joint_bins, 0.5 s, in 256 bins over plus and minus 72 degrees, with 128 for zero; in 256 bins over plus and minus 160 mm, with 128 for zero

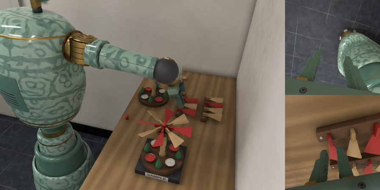R joints 84 82 -105 111 -150 85 -91, 387 -512 866, 11 -36 -93, 96 28 0, 17. L joints 58 -24 122 141 111 114 -145, 125 380 799, 0 0 -100, 33 -95 0, 44. Torso joints 334. Base. Camera -535 -897 1631, 67 45 -59, 55 -83 0

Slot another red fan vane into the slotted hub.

125 126 128 125 129 124 130 40 128 128 128 128 128 128 128 101 128 128 128 128
